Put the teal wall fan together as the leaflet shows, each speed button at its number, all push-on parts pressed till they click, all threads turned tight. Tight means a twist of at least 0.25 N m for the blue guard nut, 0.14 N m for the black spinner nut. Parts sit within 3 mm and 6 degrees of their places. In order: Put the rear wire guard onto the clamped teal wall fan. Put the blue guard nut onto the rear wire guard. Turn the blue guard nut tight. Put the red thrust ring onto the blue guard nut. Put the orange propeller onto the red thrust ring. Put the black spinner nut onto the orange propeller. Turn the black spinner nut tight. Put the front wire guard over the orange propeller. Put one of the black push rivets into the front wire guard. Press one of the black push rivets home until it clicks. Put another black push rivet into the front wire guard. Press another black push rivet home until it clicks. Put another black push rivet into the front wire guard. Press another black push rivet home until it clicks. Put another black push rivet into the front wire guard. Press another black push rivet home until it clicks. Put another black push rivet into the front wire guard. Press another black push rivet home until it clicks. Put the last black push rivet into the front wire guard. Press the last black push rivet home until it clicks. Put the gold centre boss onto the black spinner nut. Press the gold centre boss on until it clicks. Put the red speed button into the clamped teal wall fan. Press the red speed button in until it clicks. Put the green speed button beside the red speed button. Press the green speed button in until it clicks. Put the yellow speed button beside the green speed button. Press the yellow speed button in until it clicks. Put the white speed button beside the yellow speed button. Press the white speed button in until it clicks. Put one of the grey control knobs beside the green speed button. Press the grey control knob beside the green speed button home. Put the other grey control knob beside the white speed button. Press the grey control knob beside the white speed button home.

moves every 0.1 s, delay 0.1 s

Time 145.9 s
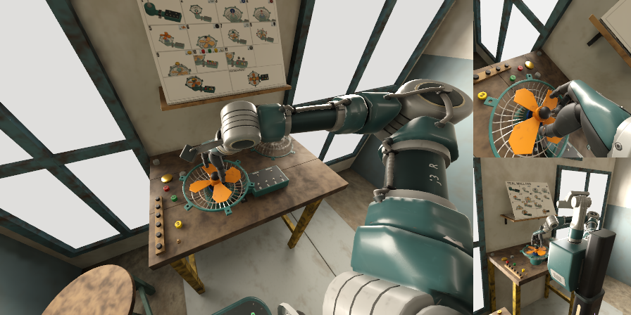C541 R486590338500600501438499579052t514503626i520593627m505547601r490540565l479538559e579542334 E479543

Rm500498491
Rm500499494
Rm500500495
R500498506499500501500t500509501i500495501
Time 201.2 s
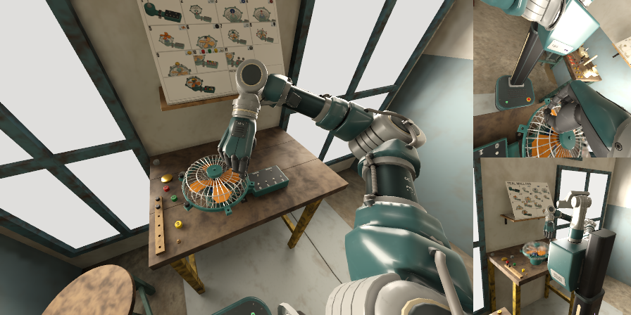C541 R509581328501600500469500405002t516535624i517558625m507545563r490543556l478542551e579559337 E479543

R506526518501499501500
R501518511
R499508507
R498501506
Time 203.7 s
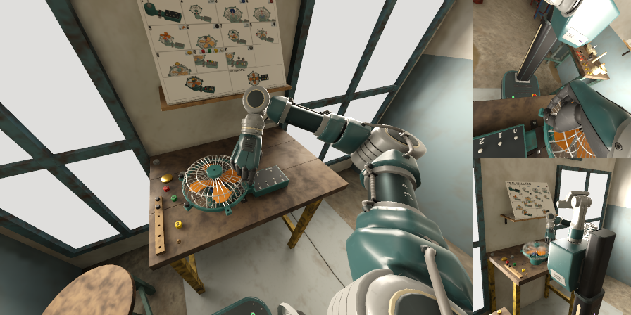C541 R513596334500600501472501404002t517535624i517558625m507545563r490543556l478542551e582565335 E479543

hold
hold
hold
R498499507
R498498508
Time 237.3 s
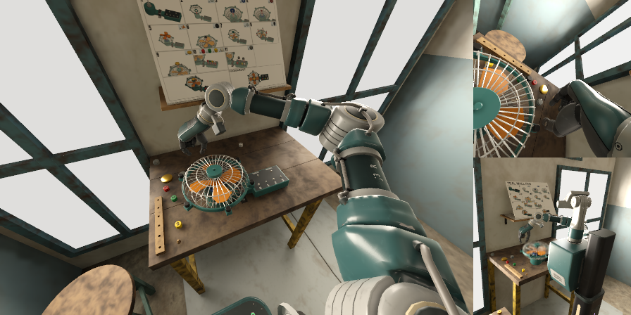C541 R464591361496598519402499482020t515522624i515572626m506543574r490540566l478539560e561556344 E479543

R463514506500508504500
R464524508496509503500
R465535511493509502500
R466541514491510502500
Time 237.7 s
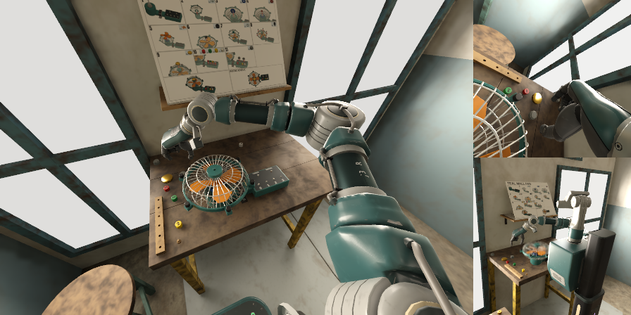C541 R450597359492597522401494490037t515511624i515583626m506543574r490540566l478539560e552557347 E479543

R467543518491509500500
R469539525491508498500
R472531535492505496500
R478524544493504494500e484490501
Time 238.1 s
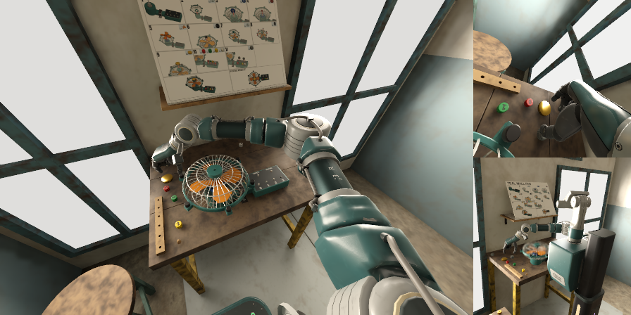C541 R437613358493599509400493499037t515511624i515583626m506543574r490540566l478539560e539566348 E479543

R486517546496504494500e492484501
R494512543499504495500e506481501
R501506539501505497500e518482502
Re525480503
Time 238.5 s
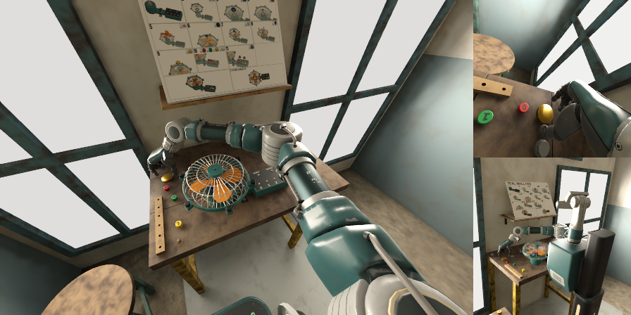C541 R430621362500600500400500498037t515511624i515583626m506543574r490540566l478539560e526571347 E479543

R504501534
hold
hold
R504504533
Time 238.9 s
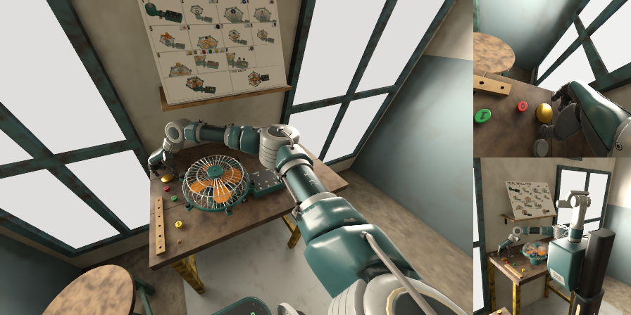C541 R430621362500600500400500498037t515511624i515583626m506543574r490540566l478539560e525572347 E479543

R504507533
R504511532502505498500
R504513532t500504500i500498500
R504511532t500507500i500496500
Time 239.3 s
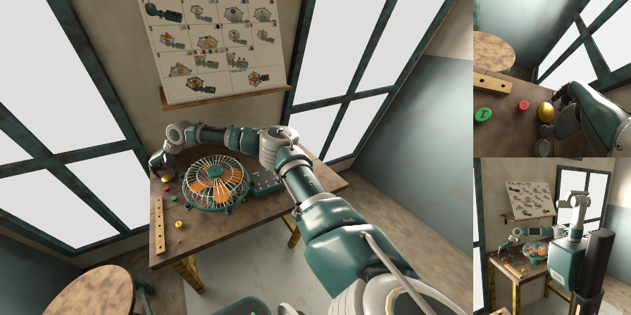C541 R430624362500600500400500497037t515511624i515583626m506543574r490540566l478539560e525573347 E479543

R504508533
Rt500504500i500495500
Rt500503500i500494500
Rt500503500i500494500
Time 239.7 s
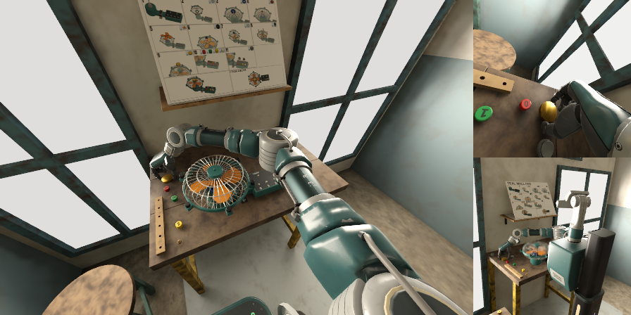C541 R430626362500600500400500497027t515518624i515577626m506543574r490540566l478539560e525574347 E479543

Rt500504500i500493500
Rt501503499i501494499
Rt501510498i502488497m500500498r500500498l501501498
Rt501517496i502482495m500500497r500500497
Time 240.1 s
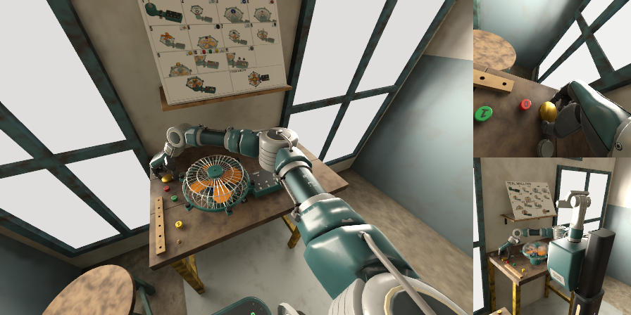C541 R430626362500600500400500497025t515519624i515574626m506543574r490540566l478539560e525574347 E479543

Rt501520496i502482496m500500497r500500497l501500497
R503503533m500500497r500500497l501500498
Rm500500497r500500497l500500498
R504499532i502482496m500500497r500500497l500500498
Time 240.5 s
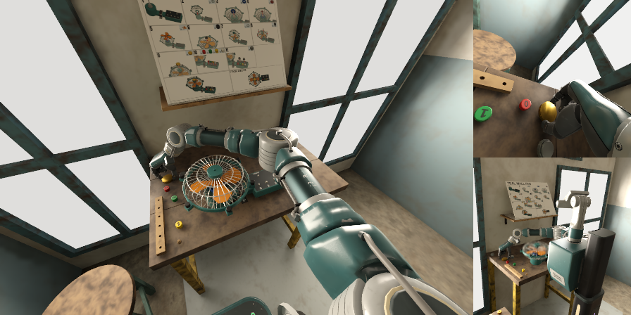C541 R430626362500600500400500497023t515520624i515573625m506543570r490540562l479540556e525574347 E479543

R505492531m500500497r500500497l500500498
R508485525502506500500e537464506
R514481516503508503500m500500497r500501497l500501498e550462505
R522473506503509504500
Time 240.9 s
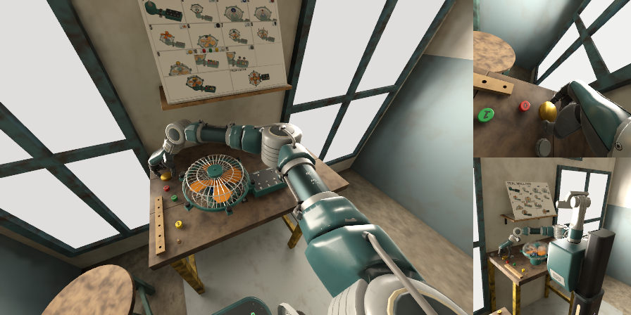C541 R431620361499600501400499498023t515520624i515573625m506543566r490540559l479540554e527570347 E479543

R528460497503509505500
R530451491503507504500m500501498r500501499l500501498
R529445490501504502500e561450490
R529442490499500499500e552451487
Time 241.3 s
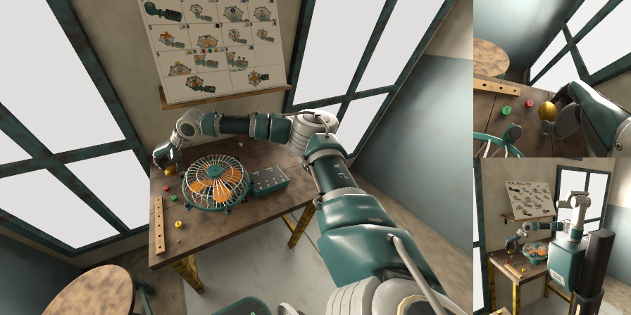C541 R442604355492600506401492507024t515520624i515573625m506544564r490541557l478541551e544562348 E479543

R531444489498496496500m500501499r499501499e549457485
R537451486497495495500e551461481
R546461481497494496500
R552472478497495496500
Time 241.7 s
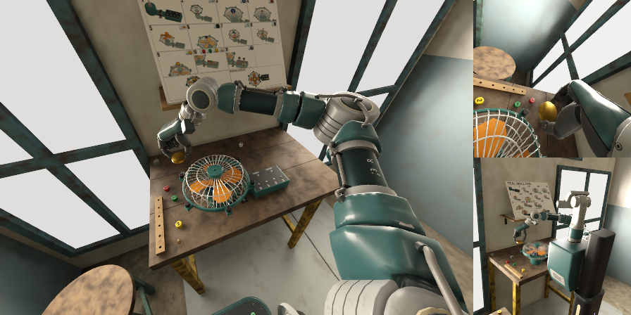C541 R458583349496600504400495503024t515520624i515573625m506545562r490542556l478541551e557551345 E479543

R555480478497496496500
R549489481497496497500
R539498485497497498500
R525507491
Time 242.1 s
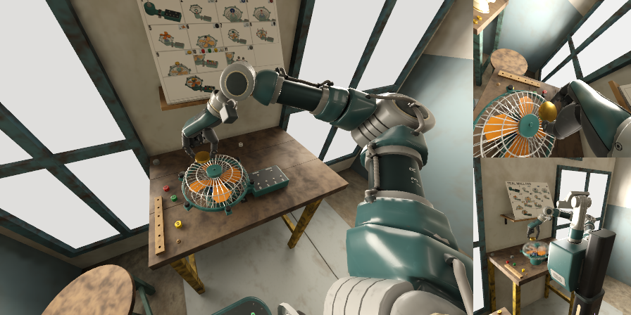C541 R479576340499600502400499498024t515520624i515573625m506545562r489542556l478541551e575549338 E479543

R511513497498498499500e536496475
R502512500
R498505502
hold
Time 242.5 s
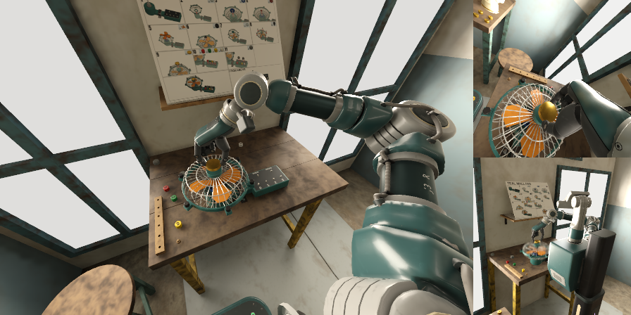C541 R485582338500600500400500497024t515520624i515573625m506545562r489542556l478541551e582551334 E479543

hold
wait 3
R497496503500500500500
R496495503
hold
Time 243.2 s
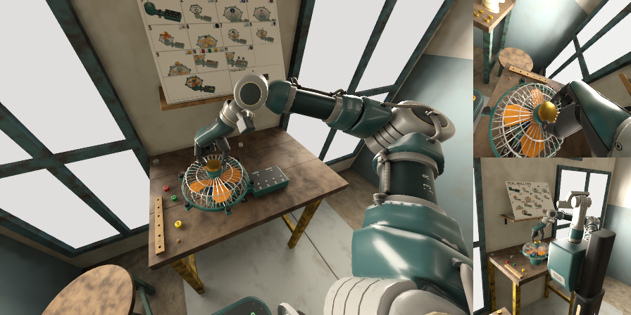C541 R485581338500600501400500497024t515520624i515573625m506545562r489542556l478541551e582551334 E479543

hold
hold
R498499502
R498502502
R498504503
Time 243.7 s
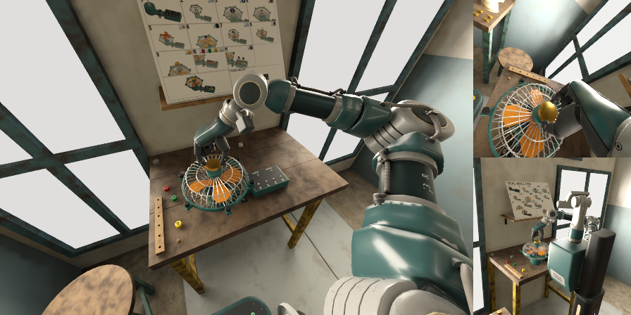C541 R485581338500600501400500497024t515520624i515573625m506545562r489542556l478541551e582551334 E479543

R498505503
R498504503
R497503502
hold
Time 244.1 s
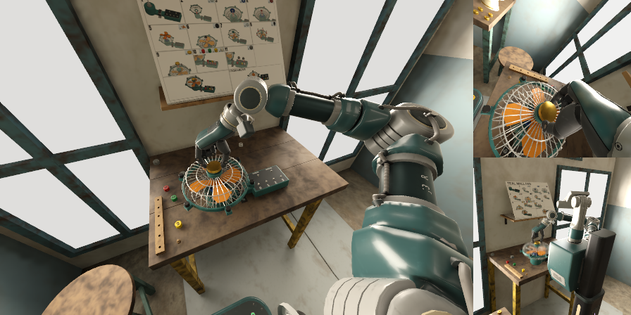C541 R485584338500600501400500497024t515520624i515573625m506545562r489542556l478541551e582552334 E479543

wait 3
Rt500510498i501491498
Rt500501500i500499500
Rt500499500i500501500
Rt500498500i500501500
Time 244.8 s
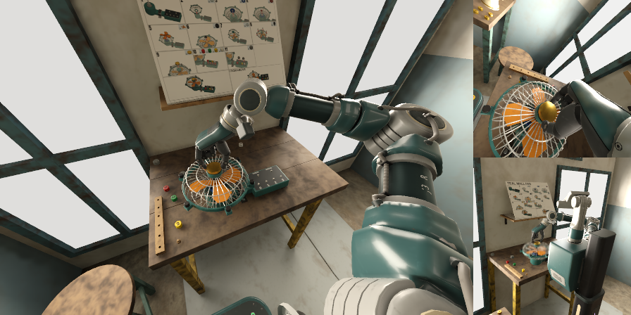C541 R485585338500600501400500497025t515520624i515574625m506545562r489542556l478541551e582553334 E479543

Rt500498500i500502500
Rt500498500i500502500
Rt500496500i500504500m500499504r500500503l500499503
Rt500497500m500498507r500499504
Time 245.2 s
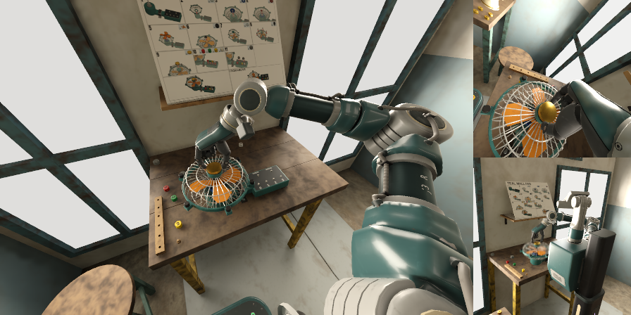C541 R485585338500600501400500497030t515517624i515577625m506545562r489542556l478541551e582553334 E479543

Rm500499508r500498507l501498506
Rm500500506l501499504
Rm500500505r500500504
Rr500500502l500500502
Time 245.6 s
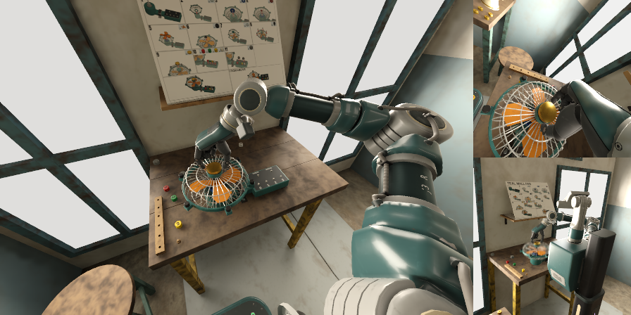C541 R485585338500600501400500497032t515514624i515579625m506544571r490540563l478539556e582553334 E479543

R498496502r500500502
R498492502l500500502
R497489502r500500501l501500501
R495487502l501500501
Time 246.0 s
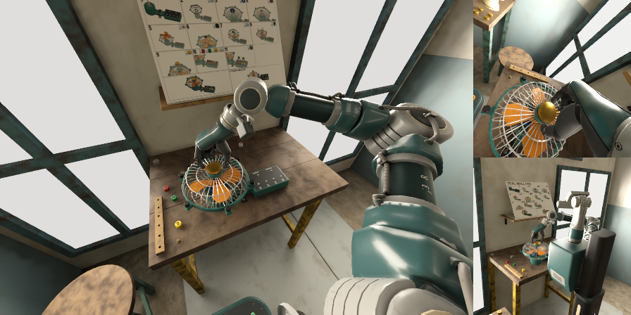C541 R485584338500600501400500497033t515514624i515579625m506543574r490540565l478539559e582552334 E479543

R490489502
R482492502
R478496501
R479498501
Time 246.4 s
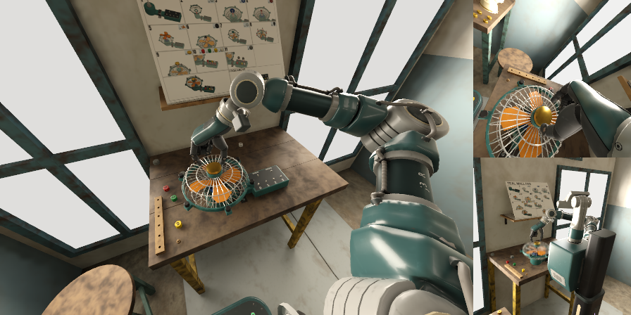C541 R482580338500600500400500497033t515514624i515579625m506543574r490540566l479539559e579551336 E479543

R485500501
R492502502
R496504502
R497506502
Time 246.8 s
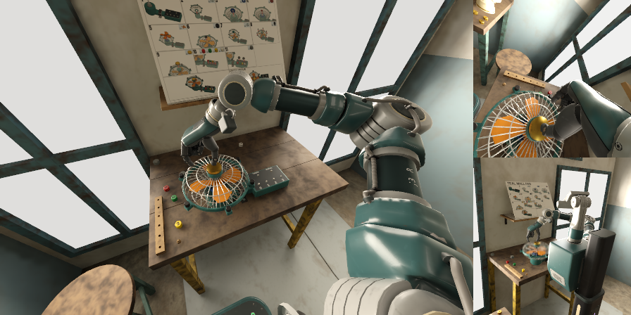C541 R477581337500600500400500497033t515514624i515579625m506543574r490540566l479539559e575551338 E479543

R497507502
R497510503
R497511503t501501500
hold
